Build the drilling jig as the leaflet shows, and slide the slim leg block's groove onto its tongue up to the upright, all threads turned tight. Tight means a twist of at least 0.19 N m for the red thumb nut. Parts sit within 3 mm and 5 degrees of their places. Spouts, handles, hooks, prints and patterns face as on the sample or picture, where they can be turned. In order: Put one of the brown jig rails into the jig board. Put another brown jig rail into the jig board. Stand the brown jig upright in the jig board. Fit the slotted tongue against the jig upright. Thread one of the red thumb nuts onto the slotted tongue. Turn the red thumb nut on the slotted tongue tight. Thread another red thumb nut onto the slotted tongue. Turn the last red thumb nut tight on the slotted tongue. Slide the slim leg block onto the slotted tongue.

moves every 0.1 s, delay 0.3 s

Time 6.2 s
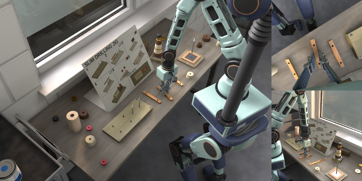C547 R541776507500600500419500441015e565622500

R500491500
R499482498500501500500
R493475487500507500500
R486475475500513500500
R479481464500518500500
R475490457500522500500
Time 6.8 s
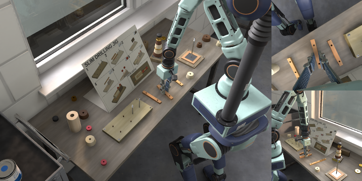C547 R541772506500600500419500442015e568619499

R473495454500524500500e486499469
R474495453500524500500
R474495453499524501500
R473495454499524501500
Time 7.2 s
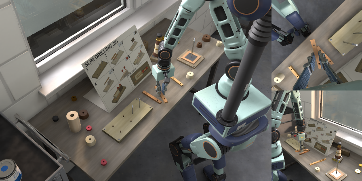C547 R533764492500600500406500465015e568614485

R471495456500525500500
R468495457500525500500
R463495461500525501500
R458495466500526501500
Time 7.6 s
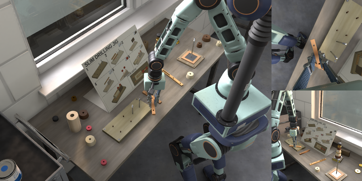C547 R522762471500600500400500500015e563615472

R456495473500525501500
R456496479500523501500
R464503486499518501500
R474511492499512501500
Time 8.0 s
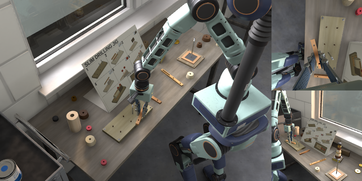C547 R504760453501600501409501542015e555620456

R487517497500506501500
R496518499
R500515500
R500510500
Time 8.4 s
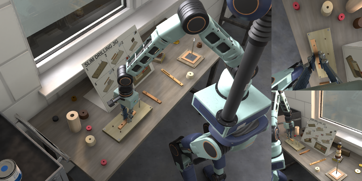C547 R490762447501600500422501562015e548628452

R500506500
hold
hold
hold
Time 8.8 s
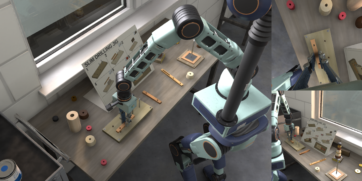C547 R489768447500600500422500562015e545631451

hold
R501501500
R502501499499500500500
R501502499
R500503500
R500505500
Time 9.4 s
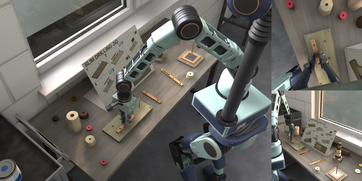C547 R490768447500600500422500562015e545630452

R500506500
R500505500
R500504500
hold
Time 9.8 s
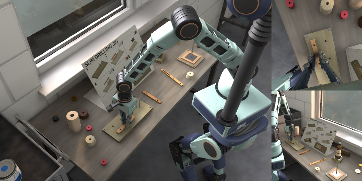C547 R490770447500600499422501562015e544631452

hold
hold
R501505500
R501508500
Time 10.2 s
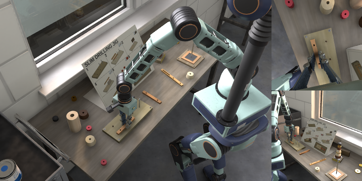C547 R490771447500600499422501562015e544632452

R500511500
R500510500
R500511500
hold
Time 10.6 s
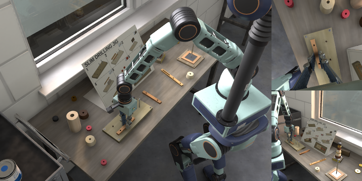C547 R490772447500600499422501562015e543633452

hold
R500506500
R500502500
R500500500
R500499500
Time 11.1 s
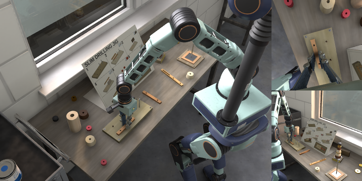C547 R490772447500600499422501562015e543633452

hold
hold
R500500500
R500501500500500500513
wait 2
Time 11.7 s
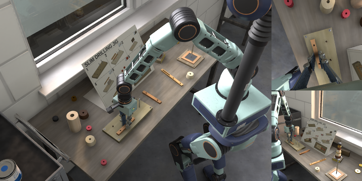C547 R490772447500600499422501562015e544632452

hold
R500499500
R500491500e504494504
R501480501e510488505
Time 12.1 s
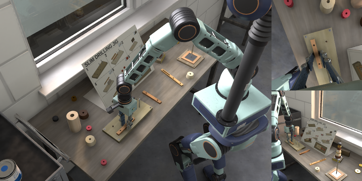C547 R490772447500600499422501562028e543633452

R503467505e518480506
R507459511500498500504
R513458521500486500500
R519464529500472499500
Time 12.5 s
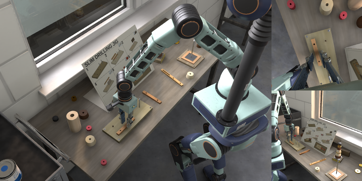C547 R490766447500600499422501562028e545630453

R524472536500465499500
R526479540500465499500
R528489543501464499500
R528498544501463500500
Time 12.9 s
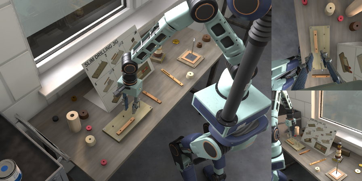C547 R496749457500600499408500538032e557618460

R528509543500463499500
R527517542500464499500
R525525540500465499500
R525530537500466500500
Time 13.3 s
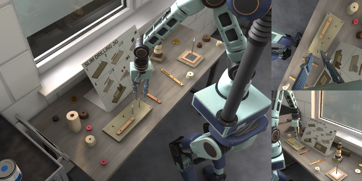C547 R510746478500600500402500479032e569611474

R522532533500469500500
R519533528501473500500
R511529517501484500500
R504524506
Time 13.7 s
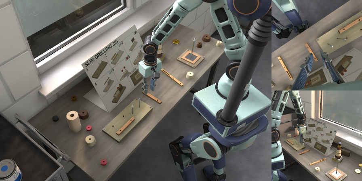C547 R521759494500600499425500434032e568615487

R500517501
R500510500
R500505500500500500500
hold
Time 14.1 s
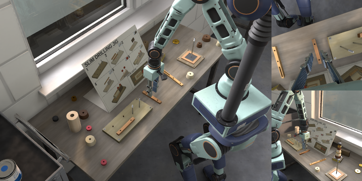C547 R523769499500600500435500424032e562621492

R500501500
hold
hold
hold
R499506500
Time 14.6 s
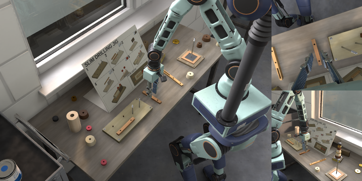C547 R523771499500600500435500424032e561621492

R499512500
R499513500
R500509500
R500505500
R500502500
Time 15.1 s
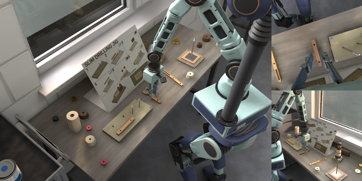C547 R523774499500600500435500424032e558624493

hold
hold
R500500500500500500477
hold
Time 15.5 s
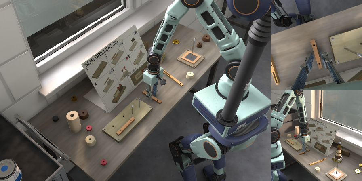C547 R523776499500600500435500424032e557625493

hold
hold
hold
hold
hold
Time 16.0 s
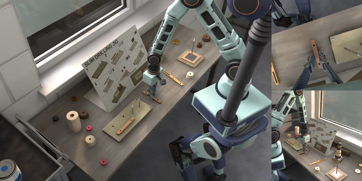C547 R523776499500600500435500424015e557625493

hold
R500492500
R499482499
R497468497
R494460494500499500500
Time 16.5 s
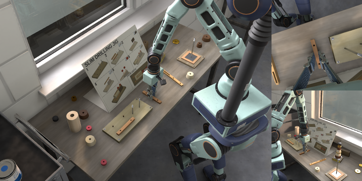C547 R523775499500600500435500424015e557624493

R488458487500491500500
R481461480500481499500
R473469474500471499500
R468476468500463500500
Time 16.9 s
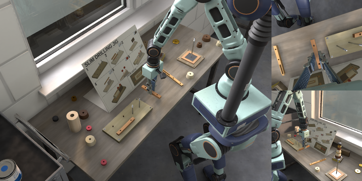C547 R520759496499600500439500421015e568615488

R466483465500461500500
R465486464500462500500
R464488464499463500500
R463490463499462500500
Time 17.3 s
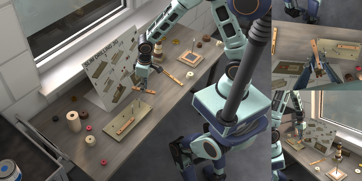C547 R508748483500600501485501401015e568614485

R464498463500462500500
R465507464500462501500
R469517469499464501500
R476523476499469501500
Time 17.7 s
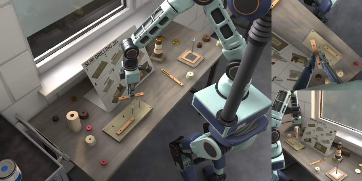C547 R492744467501600500541500409015e559620485

R484525483500479501500
R491523491500491501500
R496522496e488515502
R498523499
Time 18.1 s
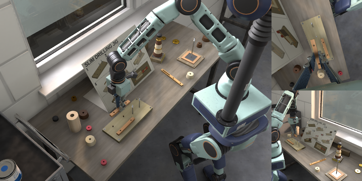C547 R482752457500600500575500434015e549629485

R499522499500500500500
R500520499
R501514500
R501508500
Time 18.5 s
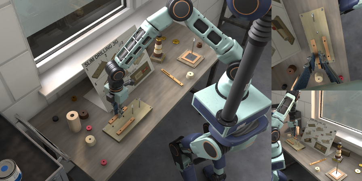C547 R480762455500600500578500437015e543636485

R500504500
R500503501
hold
hold
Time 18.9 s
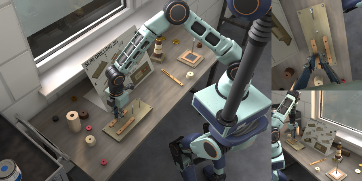C547 R480767454500600500578500437015e540640484

R500500500
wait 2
R500502500
R499503500499500500500
R499504500
R500504500
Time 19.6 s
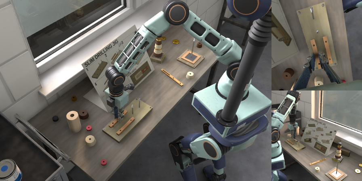C547 R480767455500600500578500437015e540640484

R500505500
R500506500
R500505500
hold
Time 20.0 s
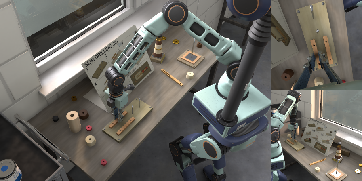C547 R480769455500600499578499437015e539641485

R500503500
hold
hold
hold
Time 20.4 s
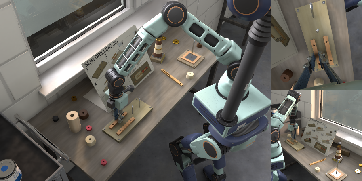C547 R480770455500600500578500437015e538642484

R501505500
R501509500
R500510500
R500511500
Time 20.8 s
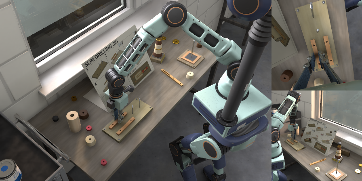C547 R480771455500600500578500437015e538642484

hold
hold
R501506500
R501502500
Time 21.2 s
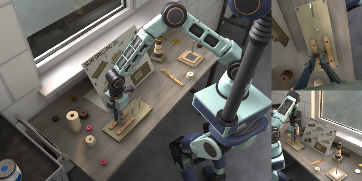C547 R480772455500600500578500437015e538643484

R500500500
R500499500
hold
hold
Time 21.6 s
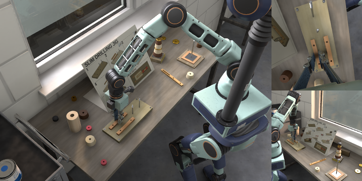C547 R480772455500600500578500437015e538642484

hold
R500500500
R500501500500500500513
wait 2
R500501500
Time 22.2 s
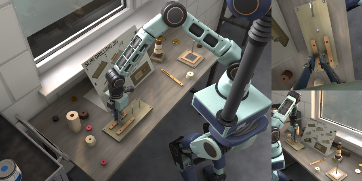C547 R480772455500600499578499437015e538642484

R500499500
R500490500
R501479501500500500516
R504467507
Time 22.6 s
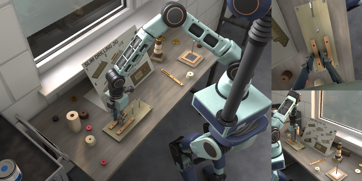C547 R480772455500600499578499437028e538642484

R507460514
R512462526500499500500
R517469537500498500500
R521477543500498499500
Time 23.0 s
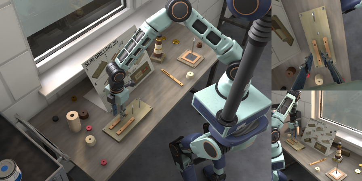C547 R481759458500600499578500437044e545634486

R522481546500498499500
R522483547500497499500
R522484548500497500500
R522484547500498500500
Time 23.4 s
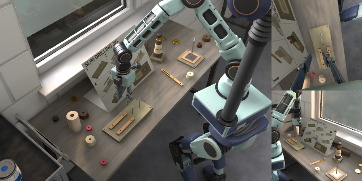C547 R490747475499600499580500440044e558625495

R522484547501498499500
R522483547501497499500
R523484546500497499500
R523483547500498499500
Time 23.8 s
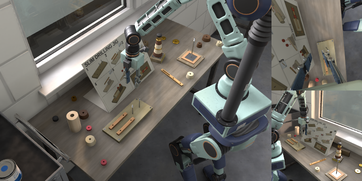C547 R498741493499600499582500442044e568620500

R522484546500498499500
R522483547501498500500e524496511
R523484547500498500500e523498511
R522483547500498500500
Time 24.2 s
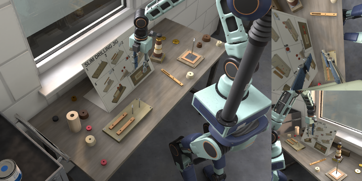C547 R509733516500600499584500446044e583615505

R522483548501497499500
R520485548501497499500
R518488550
R514491552500498500500
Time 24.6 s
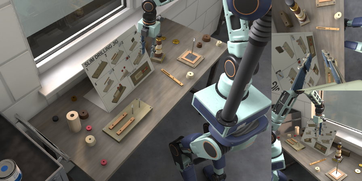C547 R519725537499600499586500449044e592615509

R508495553501497500500
R501501553501497499500
R495506554501497499500
R489511553501497500500
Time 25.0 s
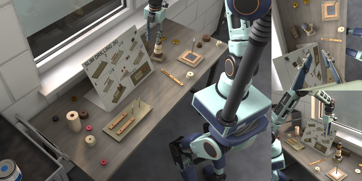C547 R525721559499600499588500453044e596619517

R485515550501498500500
R483522547501498500500
R483528543501497500500
R485536537
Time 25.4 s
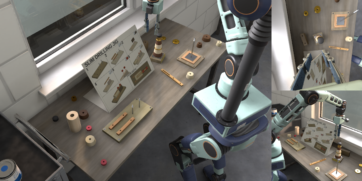C547 R521725582500600499590499456044e589633530

R487542530501499501500
R490547521501499501500
R494547512
R496540505
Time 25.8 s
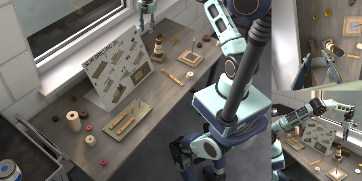C547 R516738596501600499591499459044e580649538

R498530501
R499518500
R500510500
R500506500
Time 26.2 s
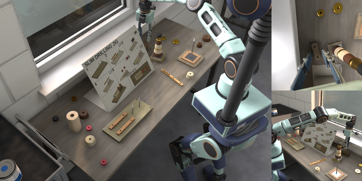C547 R514756601500600499591499459044e575663542

R500504500
hold
hold
hold
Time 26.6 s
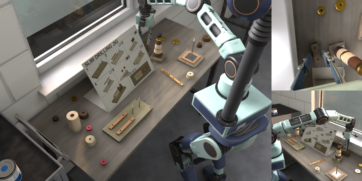C547 R514760601500600500591500459044e575666543

R498507499
R496514497
R497518497
R499517499
R500514500
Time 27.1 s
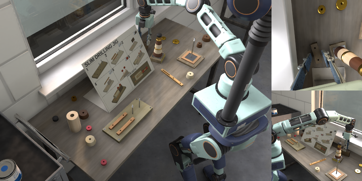C547 R513763601500600500591500459044e574666543

R500509500
R500505500
R500504500
hold
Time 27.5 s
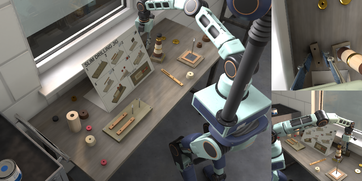C547 R513769600500600500591500459044e573670543

hold
hold
R500500500500501500475
hold
hold
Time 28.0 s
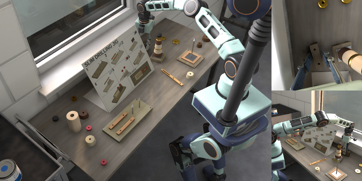C547 R513770600500600500591500459044e573671543

hold
hold
hold
hold
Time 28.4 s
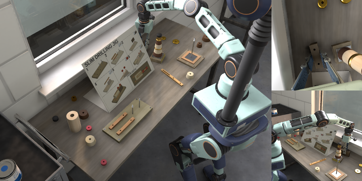C547 R513770600500600500591500458027e573671543

R500500500500499500490
hold
hold
hold
hold
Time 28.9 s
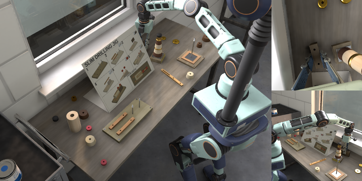C547 R513770600500600500591500459027e573671543

R500490500
R500479500e505489499
R500464500e506482497
R501454500e506477495
R502447498500501500500e506472493
